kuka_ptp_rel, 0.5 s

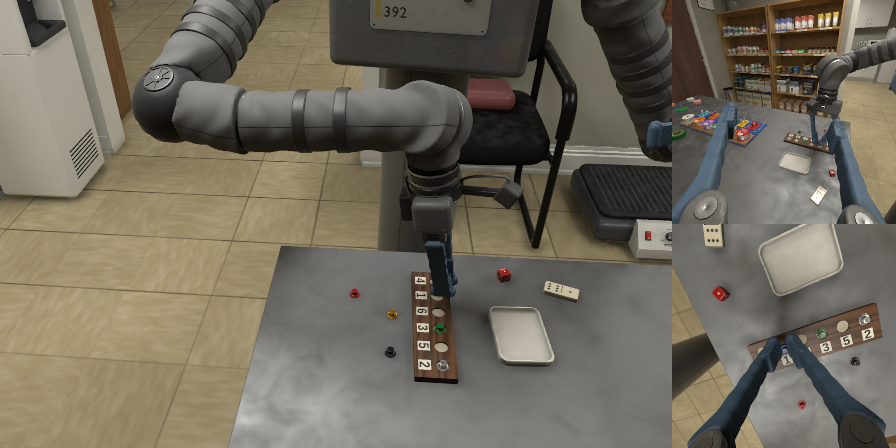R joints 66 15 -86 110 -146 103 -27, 385 72 42, 1 17 -99, 100 -4 1, 7. L joints -14 28 47 124 -93 101 -94, 367 337 273, 52 -85 -7, -84 -50 -20, 124. Camera 1020 59 600, -79 -18 -59, -22 98 -1

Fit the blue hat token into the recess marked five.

R: PTP_REL {A1 1.67, A2 -3.16, A3 2.31, A4 -14.98, A5 4.27, A6 -2.83, A7 -10.51}
